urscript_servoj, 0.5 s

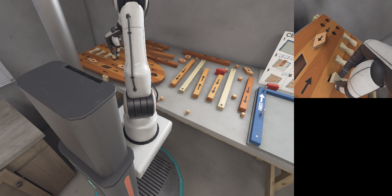R joints -42 13 103 25 50 -82, 418 471 938, 0 -1 -100, 4 100 -1, 1, tips 21 50 177, 23 79 178, 9 64 89, -14 60 79, -31 60 72. Torso joints 421. Base. Camera -258 -247 1409, 60 40 -69, 55 -84 -1
servoj([-0.7351, 0.2253, 1.8001, 0.4334, 0.8796, -1.4345])
rq_move(254)
set_thumb([0.021, 0.050, 0.177])
set_index([0.023, 0.079, 0.178])
set_middle([0.009, 0.064, 0.089])
set_ring([-0.014, 0.060, 0.079])
set_little([-0.031, 0.060, 0.072])
set_torso([0.421])
set_base([0.000, 0.000, 0.0000])

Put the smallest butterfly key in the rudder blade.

servoj([-0.7339, 0.2258, 1.8128, 0.4631, 0.8569, -1.4525])
rq_move(255)
set_thumb([0.023, 0.063, 0.173])
set_index([0.025, 0.066, 0.174])
set_ring([-0.014, 0.061, 0.079])
